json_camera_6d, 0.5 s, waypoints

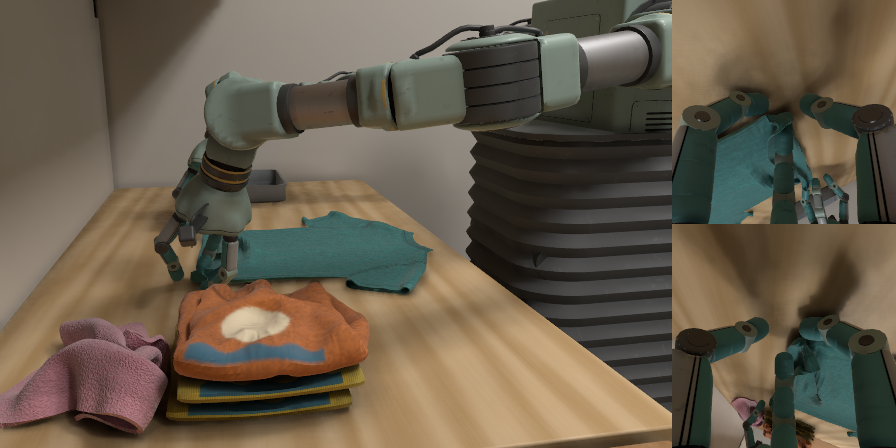R -239 -4 1107, -20 97 -17, 97 17 -16, 30, tips 0 -23 147, 20 12 146, -20 12 147. L -186 65 837, -33 80 50, -90 -10 -42, 31, tips 0 24 146, 20 -12 147, -20 -12 147. Base. Camera 289, 0 -97 -24
{"right": {"position": [-0.239, -0.004, 1.107], "rotation": [0.128, 0.197, 0.972, 0.972, 0.168, -0.162], "gripper": 0.030, "thumb": [0.000, -0.023, 0.147], "index": [0.020, 0.012, 0.146], "middle": [-0.020, 0.012, 0.147]}, "left": {"position": [-0.186, 0.065, 0.837], "rotation": [0.286, 0.590, -0.755, -0.901, -0.102, -0.421], "gripper": 0.031, "thumb": [0.000, 0.024, 0.146], "index": [0.020, -0.012, 0.147], "middle": [-0.020, -0.012, 0.147]}, "base": [0.000, 0.000, 0.000]}

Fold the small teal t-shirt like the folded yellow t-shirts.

{"right": {"position": [-0.253, -0.021, 1.108], "rotation": [0.117, 0.159, 0.980, 0.960, 0.233, -0.153], "gripper": 0.033, "thumb": [0.000, -0.024, 0.147], "index": [0.021, 0.012, 0.146], "middle": [-0.021, 0.012, 0.147]}, "left": {"position": [-0.199, 0.051, 0.824], "rotation": [0.285, 0.549, -0.785, -0.886, -0.161, -0.435], "gripper": 0.033, "thumb": [0.000, 0.024, 0.147], "index": [0.020, -0.012, 0.147], "middle": [-0.021, -0.012, 0.147]}, "base": [0.000, 0.000, 0.000]}
